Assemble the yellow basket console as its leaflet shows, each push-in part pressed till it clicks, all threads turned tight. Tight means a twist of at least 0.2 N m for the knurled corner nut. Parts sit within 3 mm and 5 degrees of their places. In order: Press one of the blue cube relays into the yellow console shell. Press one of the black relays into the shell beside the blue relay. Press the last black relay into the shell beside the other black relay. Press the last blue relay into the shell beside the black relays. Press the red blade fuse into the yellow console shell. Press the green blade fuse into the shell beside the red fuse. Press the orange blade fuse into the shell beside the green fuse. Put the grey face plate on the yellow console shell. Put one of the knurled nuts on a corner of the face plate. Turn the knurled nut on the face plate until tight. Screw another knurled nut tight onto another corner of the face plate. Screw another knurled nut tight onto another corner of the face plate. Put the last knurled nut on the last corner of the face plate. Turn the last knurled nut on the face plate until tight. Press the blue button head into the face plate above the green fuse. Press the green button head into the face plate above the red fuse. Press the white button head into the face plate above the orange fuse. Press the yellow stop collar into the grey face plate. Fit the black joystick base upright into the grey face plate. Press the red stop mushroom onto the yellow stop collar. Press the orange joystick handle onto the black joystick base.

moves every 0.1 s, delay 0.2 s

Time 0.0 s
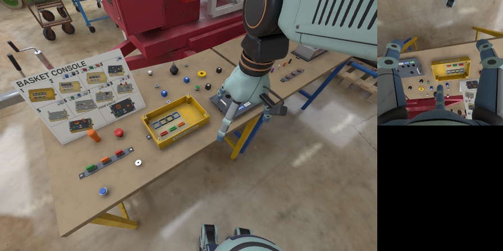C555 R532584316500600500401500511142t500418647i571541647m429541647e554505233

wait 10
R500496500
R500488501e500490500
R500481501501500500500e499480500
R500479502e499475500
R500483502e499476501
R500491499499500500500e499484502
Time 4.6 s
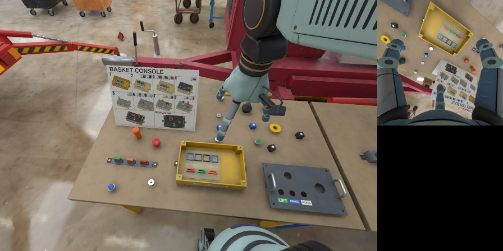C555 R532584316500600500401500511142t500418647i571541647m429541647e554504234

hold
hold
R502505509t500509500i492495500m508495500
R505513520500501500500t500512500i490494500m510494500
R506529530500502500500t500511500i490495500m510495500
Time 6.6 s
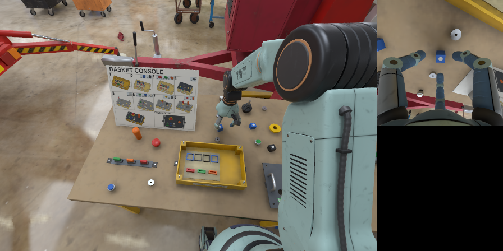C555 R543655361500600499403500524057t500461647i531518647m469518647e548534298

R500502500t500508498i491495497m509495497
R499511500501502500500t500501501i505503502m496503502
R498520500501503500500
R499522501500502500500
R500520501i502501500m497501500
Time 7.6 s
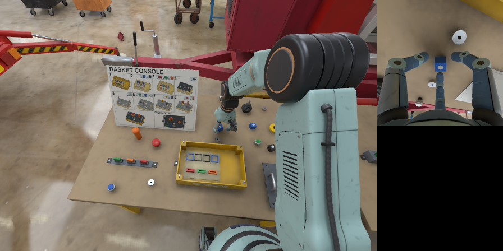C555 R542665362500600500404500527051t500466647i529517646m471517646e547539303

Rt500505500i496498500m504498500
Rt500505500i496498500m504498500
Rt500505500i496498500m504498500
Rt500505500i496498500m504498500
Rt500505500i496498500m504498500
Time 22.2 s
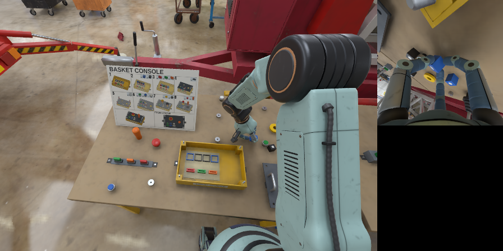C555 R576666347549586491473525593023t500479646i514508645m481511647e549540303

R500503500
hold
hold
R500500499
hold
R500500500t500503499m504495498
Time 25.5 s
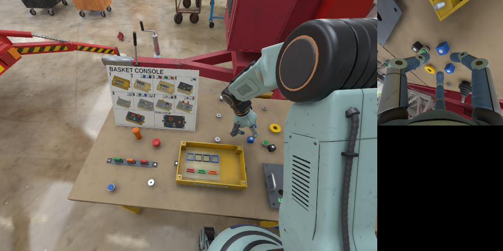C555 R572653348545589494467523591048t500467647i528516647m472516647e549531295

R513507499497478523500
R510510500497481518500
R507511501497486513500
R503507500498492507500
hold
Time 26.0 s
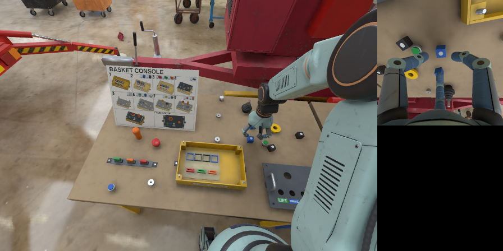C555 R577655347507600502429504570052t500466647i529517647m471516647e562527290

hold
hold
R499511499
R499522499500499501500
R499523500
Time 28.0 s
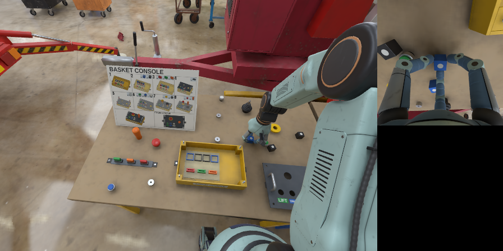C555 R577667346500600500423500564029t500478647i521512647m482511647e566534297

Rt500527483i467481475m533481473
Rt500530481i464479472m536479470
Ri465479473m534480472
Rt500528483
hold
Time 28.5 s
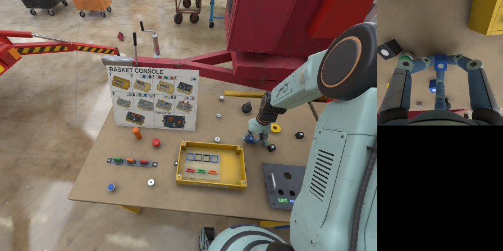C555 R577667346500600500423500564023t500481645i518511645m485510645e566534297

Rt500527483
R500497500
R499484500
R495470499
R483466495499499500500
R470469491
R458477487499499500500
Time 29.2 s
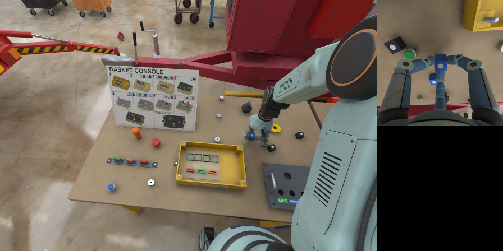C555 R575658346500600500423499564023t500481645i518512645m485510645e564530293

R449484484499498500500i466478473
R445490484
R445495484499499501500
R444499483498498501500
R444502483
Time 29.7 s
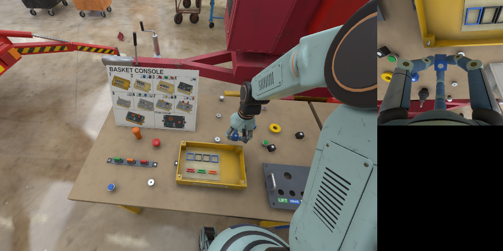C555 R549649338501600499422501562023t500481645i518511645m485510645e553521283

R445505483499499501500
R446507483499498501500
R445510483
R448512485499499501500
R459514488
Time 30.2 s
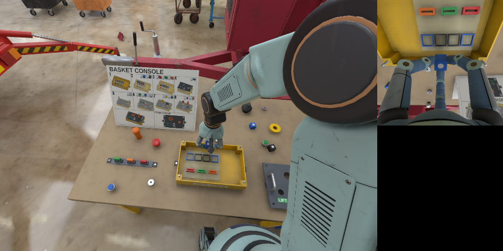C555 R519651329501600497420502560023t500481645i518511645m485510645e539520280

R472515491499499502500
R485510496i466477472
hold
R500500500
hold
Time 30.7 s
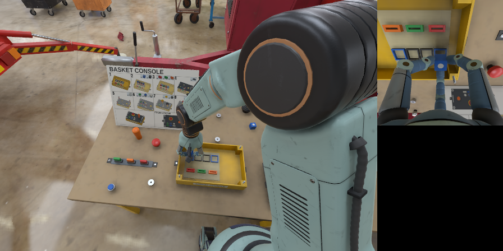C555 R502657324500600496419502559023t500481645i518511645m485510645e529524282

R500501500
R500505501
R501509502m533481473
R501511502501500500500
R500511501
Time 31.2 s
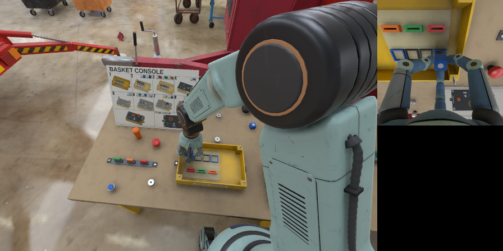C555 R502658325499600496419502559023t500481645i518511645m485509645e529525283

R500511500
R500510500
R500506500
Rm532480474
hold
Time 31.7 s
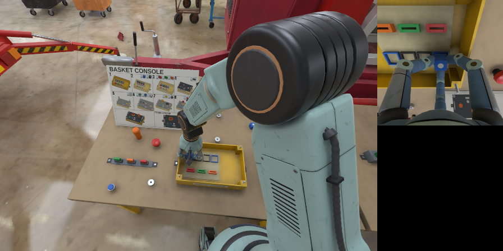C555 R502664325499600497419501559023t500481645i519510645m486510645e527528287

hold
R500505500
R500509500
R500511500m531481475
R500511500
Rt500528483i465481473m532480473
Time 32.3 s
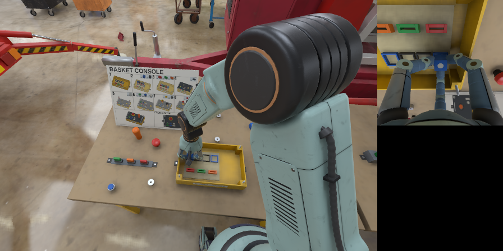C555 R502665325499600497419501559022t500481645i519510645m486509645e527529287

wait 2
R500504500t500515493i480489489m518489489
R500501500t500499500i500499500m501500500
R500500500500500500500t500498500i502501500m498501500
Rt500497500i502501500m498501500
hold
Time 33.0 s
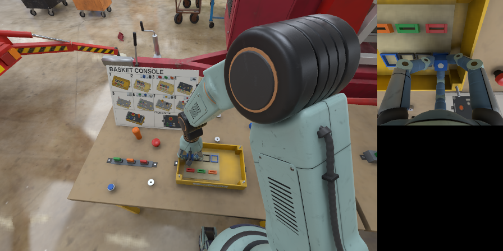C555 R502665325499600497419501558024t500480645i520511646m485510645e527529288

hold
Rt500501500
Rt500501500i501501500
R500498500t500495500i506504500m493504500
R500483500t500490501i510507500m489505501
R504468501500501499500i511508500m489505501
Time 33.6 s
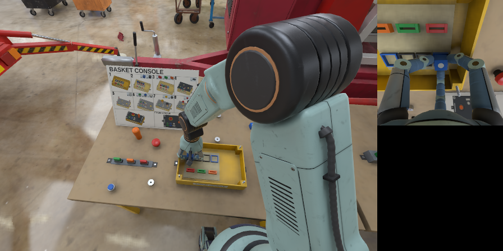C555 R503665325498600497419500558029t500478645i521511646m483511645e527529287

R521466504501507499500t500494501i507505501
R538471508500513500500i501501501m496502501
R551480511500516500500i498499501
R558487513500518499500t500499500
R561492513500519499500
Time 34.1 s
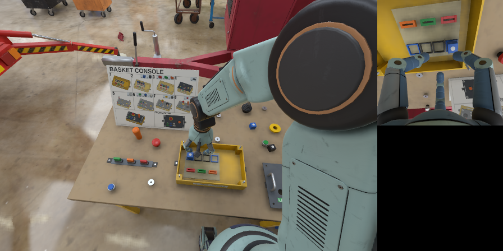C555 R514650328498600498427500569052t500467646i531518647m472517646e535520279

R561495513500519499500
R562497514500519499500
R561499514500518499500
R562501513500519498500
R561502514500519498500
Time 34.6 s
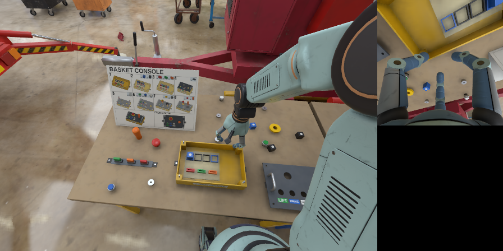C555 R548646334497600499456500590052t500466646i529517647m471517647e550518278

R562503514500519499500
R561504514501518499500
R562505513500518498500
R561506513500519498500
R561506514500519498500
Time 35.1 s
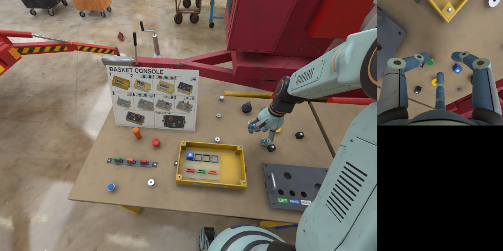C555 R582647341498600500490500599052t500466646i529517647m471517647e564522283

R560507514500518499500
R561508514500518499500
R561509514501519498500
R560511513501519498500
R558512513500518499500
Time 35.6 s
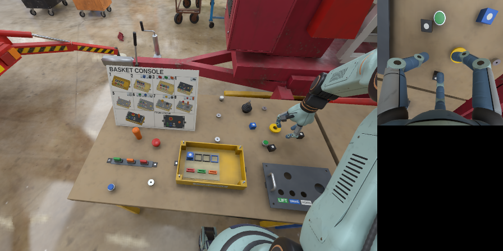C555 R616650348499600499525501597052t500466646i529517647m471517647e581532290

R547514511500513499500
R533513508501509499500
R517508504
R505503501
R500501500500500499500
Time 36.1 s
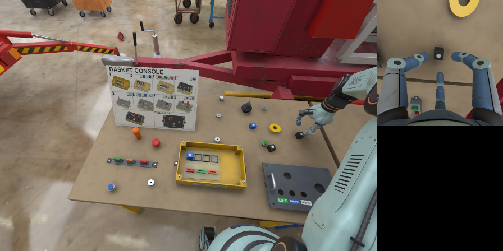C555 R641657353499600500549501587052t500466646i529517647m471517647e596547295

hold
hold
R497510498500503500500
R495520495500505500500
R497523496
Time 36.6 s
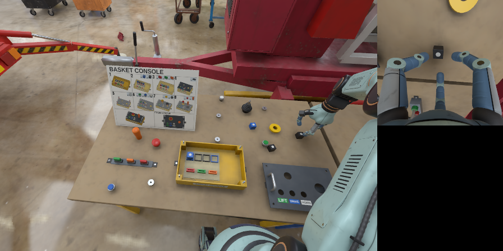C555 R641658353500600500550500587052t500466646i529517647m471517647e597548295

R499520499
R500512500
hold
R500500500
Rt500504500i495497500m504497500
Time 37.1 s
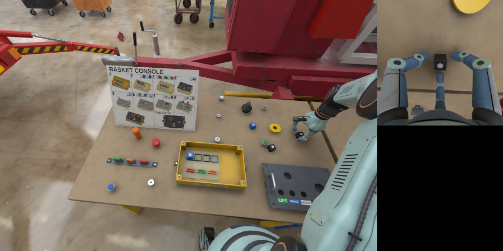C555 R640667352500600500553500585052t500466646i529517647m471517647e598552297

hold
Rt500504500i495497500m504497500
Rt500504500i495497500m504497500
Rt500504500i495497500m504498500
Rt500504500i495497500m504498500
Rt500504500i495497500m505498500
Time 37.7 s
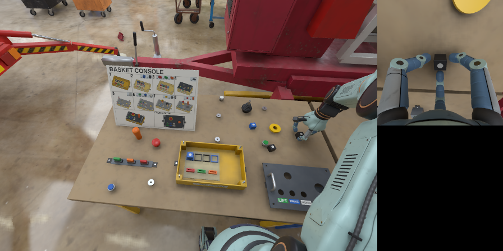C555 R640667352500600500553500585040t500471646i524514647m475514647e598552297

Rt500504500i495497500m504498500
Rt500504500i495497499m504497500
Rt500499500i499499499m504497500
Rt500505498i492495496m507496497
Rt500517492i478487487m520489488
